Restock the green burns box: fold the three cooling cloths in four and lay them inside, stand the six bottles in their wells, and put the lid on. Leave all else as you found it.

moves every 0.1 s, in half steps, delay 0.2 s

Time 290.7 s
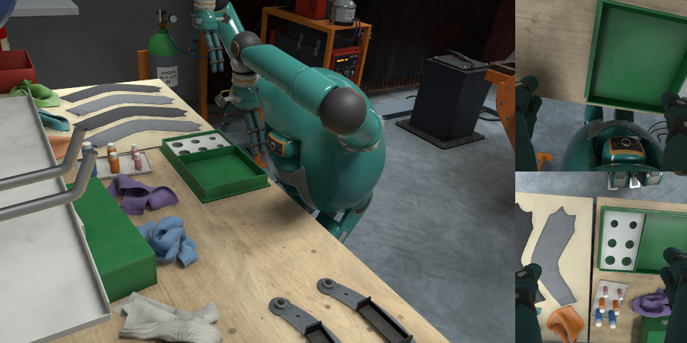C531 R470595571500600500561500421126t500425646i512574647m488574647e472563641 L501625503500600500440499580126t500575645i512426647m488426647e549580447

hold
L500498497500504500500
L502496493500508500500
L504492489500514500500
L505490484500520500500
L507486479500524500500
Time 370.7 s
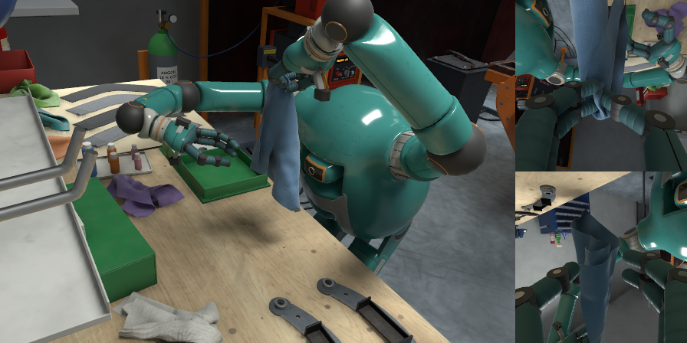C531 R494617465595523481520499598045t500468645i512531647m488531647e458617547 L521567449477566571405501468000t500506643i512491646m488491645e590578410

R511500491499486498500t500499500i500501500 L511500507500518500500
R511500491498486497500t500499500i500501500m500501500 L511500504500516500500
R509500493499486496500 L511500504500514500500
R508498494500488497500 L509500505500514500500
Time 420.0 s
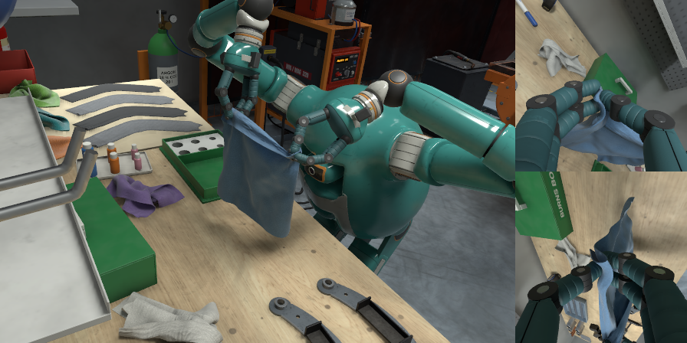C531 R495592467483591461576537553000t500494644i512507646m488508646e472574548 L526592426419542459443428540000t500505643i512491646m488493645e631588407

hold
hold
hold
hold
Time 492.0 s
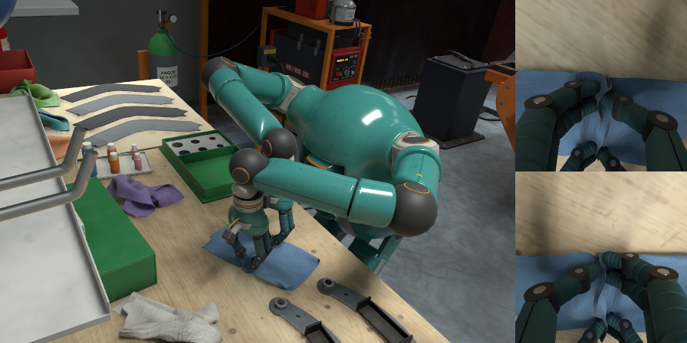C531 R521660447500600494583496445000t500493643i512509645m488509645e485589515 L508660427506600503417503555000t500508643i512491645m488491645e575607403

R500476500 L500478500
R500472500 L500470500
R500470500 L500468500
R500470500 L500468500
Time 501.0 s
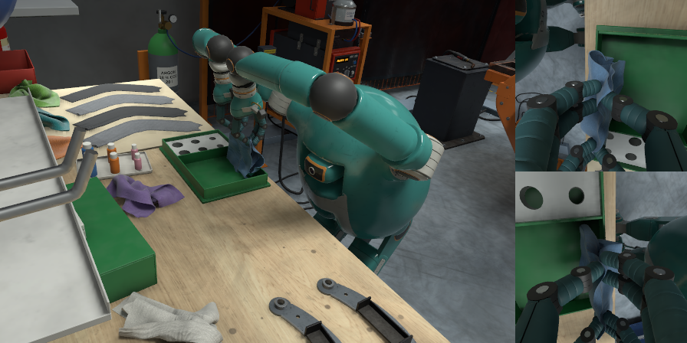C531 R495634538520598506585480549000t500494643i512507646m488507645e469593607 L507634518515598515415520451000t500508643i512492645m488492645e544574451

R480508490496500508500 L480508488495500506500
R483510491496500508500 L483512491496500508500
R483512491495500506500t500509496 L481512489496500508500
R481516489495500506500 L483514491496500505500
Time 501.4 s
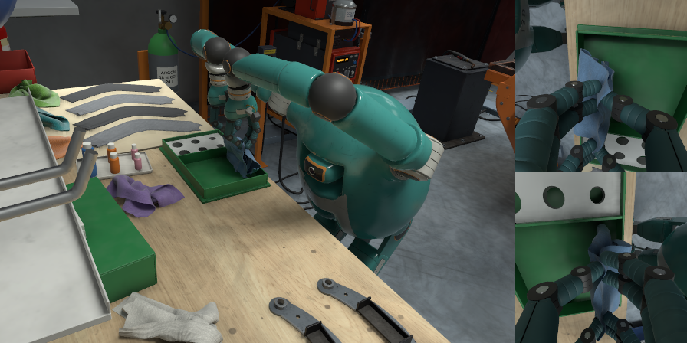C531 R490635536515599503586486549000t500494643i512507646m488507645e468593606 L502635515510599512414514451000t500508643i512492645m488492645e544574451

R481516492496500508500 L483516491496500505500
R483516491496500508500 L484516489496500508500
R484516489496500505500m500493497 L484516489496500508500
R483516491496500505500 L483516491496500508500
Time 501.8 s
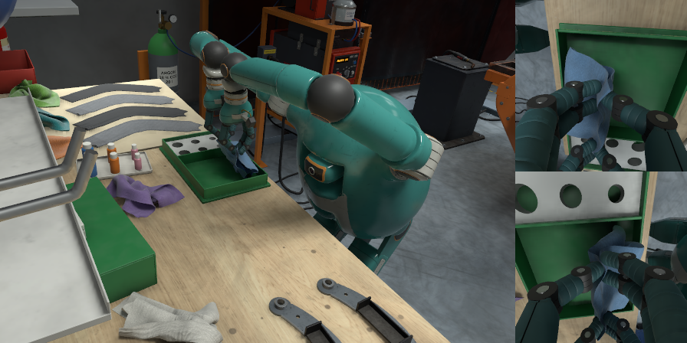C531 R486639533509600499586492550000t500494644i512507646m488507645e468594606 L498639513505599509414509450000t500508644i512492645m488492645e543575451

R483516491496500508500 L483518491495500506500
R484516492496500508500 L484518489496500505500
R484516492496500508500 L484516489496500508500
R483516491496500508500 L484514489496500508500
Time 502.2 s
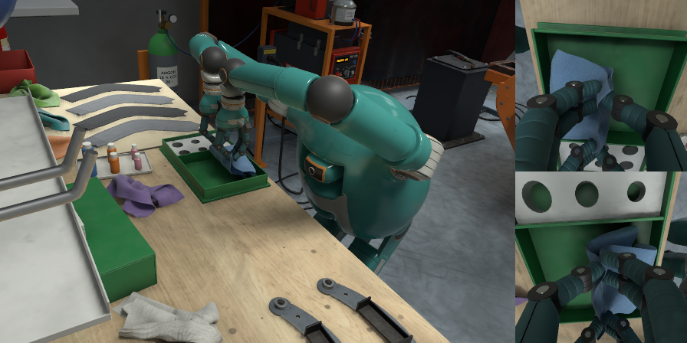C531 R482643531504600496587498550000t500494644i512507646m488507645e467596606 L494643511499600505413502450000t500508644i512492645m488492645e542576451

R484516492495500509500 L483514491495500509500
R484516492495500509500 L483518491495500509500
R485516491495500509500 L485516491495500509500
R485516491495500509500 L484516489496500508500
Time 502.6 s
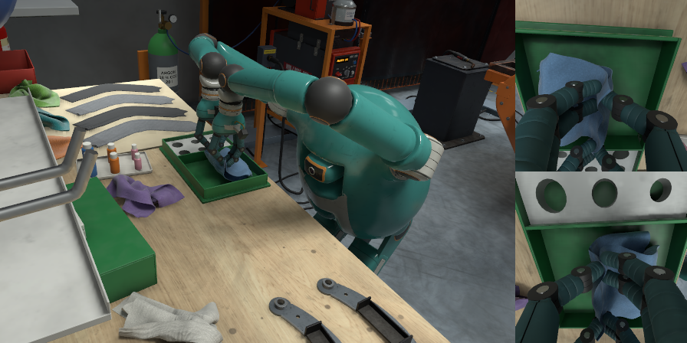C531 R478646529498600493586505550000t500494644i512507646m488507645e467596606 L490646509493600502413495450000t500508644i512492645m488492645e542577451

R484516492495500509500 L484516489496500508500
R484518492495500509500 L485518491495500509500
R484518492495500509500 L484518492495500509500
R484518492496500508500 L485516491495500509500
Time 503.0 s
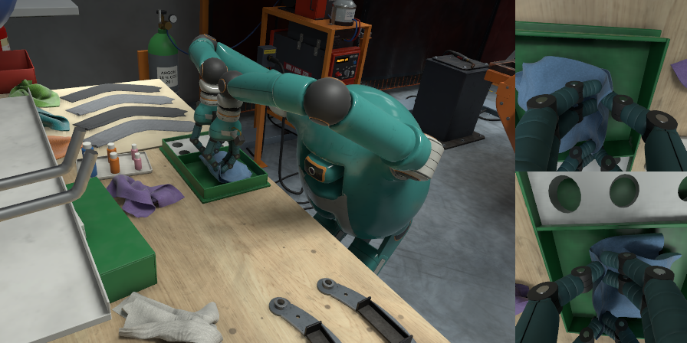C531 R475649527491599489586513550000t500494644i512507646m488507645e467597606 L487650506487599499414488451000t500508644i512492645m488492645e542577451

R485518491495500506500 L485518491495500509500
R487516493495500506500 L485516491496500508500
R488514494496500508500 L488514494498500507500
R491512495496500508500 L491512495498500507500
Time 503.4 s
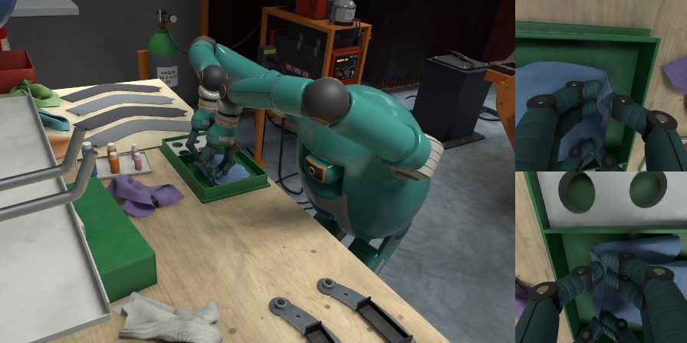C531 R471654524485598485585520549000t500494644i512507646m488507645e467599607 L483654504480598494415480451000t500508644i512492645m488492645e541578452

R493508498 L494510495496500505500
R496504498
hold
hold
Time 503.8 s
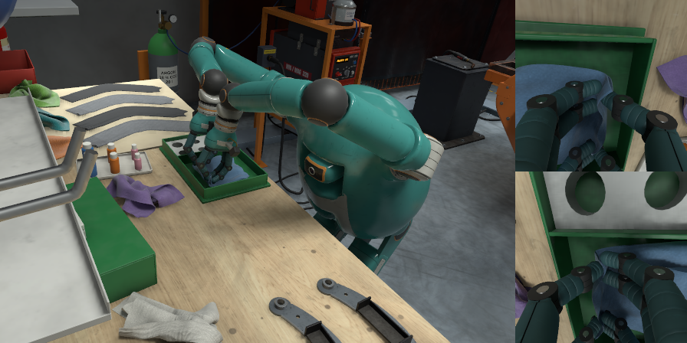C531 R469656524482597484584524549000t500494644i512507646m488507646e466600607 L481656503477597493416476452000t500508644i512492645m488492645e541578453

hold
R500502500t500507497i500493497m500494498 Lt500493497i500505498m500505498
Rt500499499i500501499m500501499 L500502500t500500499i500498500m500499500
R501504502t500489501i500509500m500509500 Lt500509501i500491501m500492501
R501504502498500501500t500486502i500512501m500512501 Lt500512502i500489501m500489501
Rt500485502i500512501 L502502499t500512502i500490501m500490501
R500502500t500493501i500506501 Lt500506501
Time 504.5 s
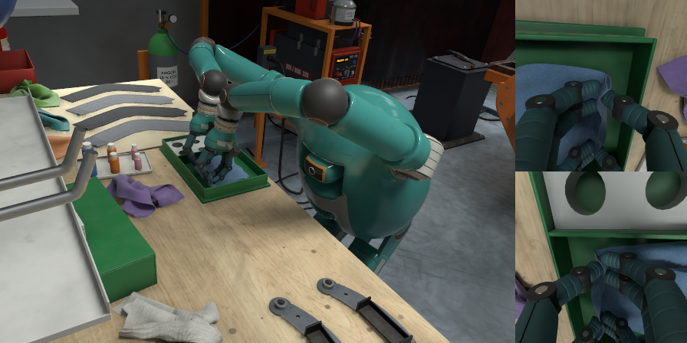C531 R469656524482597484584524549000t500492643i512509645m488509645e466600607 L481656503477597492416476452002t500509643i512490645m488490645e541578453

R501504502m500505501 L500504500500498500500i500498500
Lm500499500
R501504502t500501500i500502501m500504501
Ri500503501 L500502500i500499501
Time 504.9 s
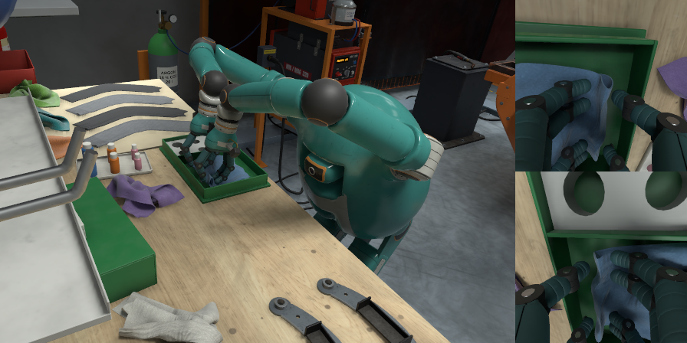C531 R469656524481597483584525548021t500479645i512517646m488518646e467600607 L481656503477597492416476451022t500520645i512481646m488481646e541578453

R501504502m500504501 Lm500499501
Ri500504501
Rm500505501 L500502500i500498501
hold
Ri500505502 Lm500498501
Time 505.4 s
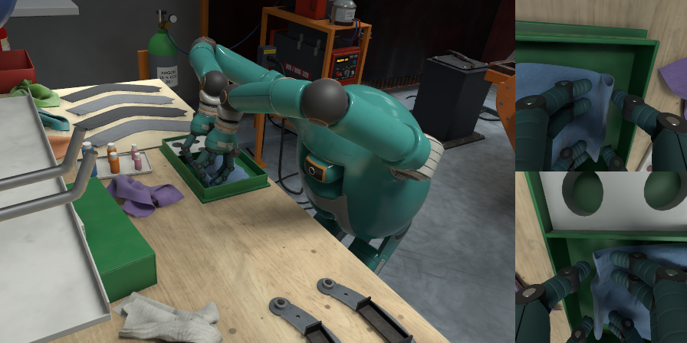C531 R470656524481597483584525548021t500480645i512517646m488518646e467600607 L482657503477597492416476451021t500520645i512482646m488482646e541578453

R501500502m500505502 L500496500i500497501
R501492502502498499500i500506502 L500490500502500499500
R501484502502498496500 L502482499e507488499
R501476502502500496500i500502501 L502474499503502498500i500500499m500500499
R500470503502500496500i500498499m500498499 L502468499502502496500i500501499
R500468503504500495500t500498500i500499499m500499499 L502468499502500496500t500502500i500499499m500499499
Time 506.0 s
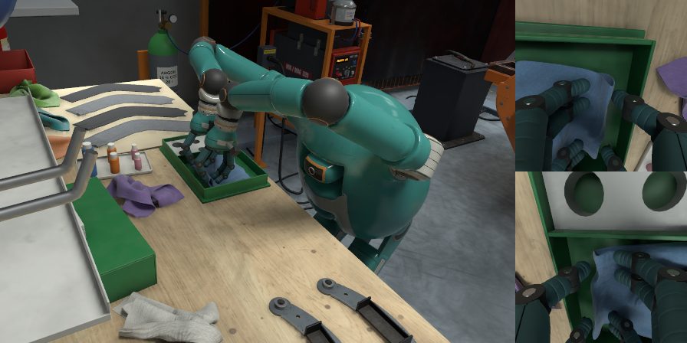C531 R470654524483597484584523549025t500480645i512522648m488523648e467599607 L482654503477597493416477451023t500520645i512480647m488480647e542576452

R500466503504500495500i500499499m500498499 L502466499502500496500i500499500m500498500
R500466503504500495500t500496500i500502499m500501499 L503466498504500495500t500504500i500497500m500497500
R498468504504500495500i500502500 L503466498504500495500
R498468504502500496500t500497500i500503500m500503500 L503468498502500493500t500503500i500496500m500496500
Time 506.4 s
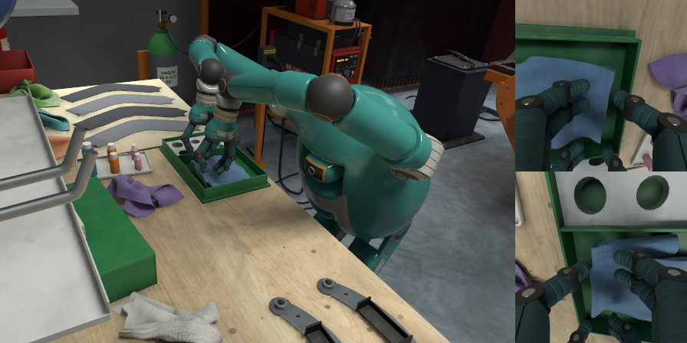C531 R470648525486598485585519550025t500479645i512521647m488521647e467598607 L482647503480598495415480451024t500521645i512480646m488480646e543575452

R498466504502500496500t500498500e503488498 L503468498t500502500
R498468504504500495500t500497500i500503500m500504500e502486493 L503466498502500496500t500503500i500496500m500496500
R498466504504500495500m500503500 L505466496504500495500
R499468506504500495500t500497500i500503500m500503500 L505468496504500495500t500503500i500497500m500497500
